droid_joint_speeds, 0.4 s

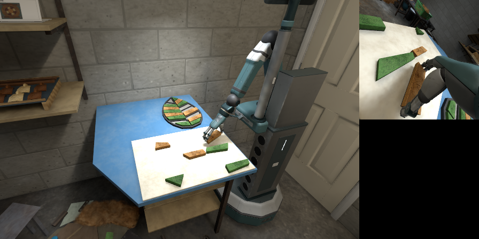R joints -100 19 136 -13 -8, -24 436 48, 8 3 -100, -27 96 1, 96, tips 15 -19 119, 21 113 121, 4 108 124. Torso joints 567. Base. Camera -759 918 711, 79 -28 -54, -32 -95 2

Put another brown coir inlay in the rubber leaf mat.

[0.00, 0.12, 0.01, -0.16, 0.00, 0.00, 0.000, 0.000, 0.000, 0.000, 0.000, 0.000, 0.000, 0.000, 0.000, 0.000, 0.000, 0.000, 0.000]
